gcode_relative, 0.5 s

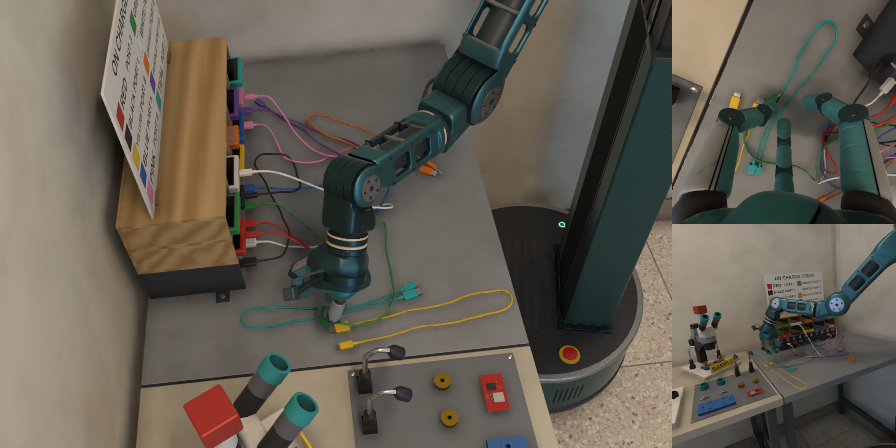R 415 459 61, 30 -8 -95, 26 -95 16, 25, tips 0 -15 153, 28 16 153, -13 7 153. Base. Camera 245 1081 1058, 13 -61 -78, -99 -14 -6

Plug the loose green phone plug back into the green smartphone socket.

G91 G1 X0.0 Y0.0 Z0.0 A0.0 B0.0 C0.0 S28.6
M100 (thumb) 0.0 -3.2 0.1
M100 (middle) -2.6 1.4 0.0
